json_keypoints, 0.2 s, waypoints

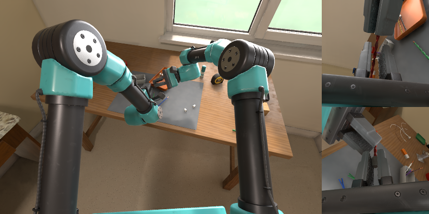R 679 -10 155, -17 96 -23, 73 28 62, 11. L 657 33 147, 97 -24 -6, -13 -25 -96, 16. Camera 48 -4 696, 66 -3 -75, -5 -100 0
{"right": {"points": [700.2, -124.6, 182.3, 668.1, -14.0, 145.1, 690.7, -5.3, 164.3]}, "left": {"points": [540.4, 61.7, 154.6, 654.3, 28.0, 129.5, 658.9, 37.1, 164.5]}}

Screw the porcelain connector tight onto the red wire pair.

{"right": {"points": [699.8, -125.4, 182.3, 679.0, -12.9, 144.7, 678.8, -8.2, 164.1]}, "left": {"points": [544.0, 67.7, 173.7, 651.6, 29.7, 132.2, 661.8, 39.4, 165.8]}}
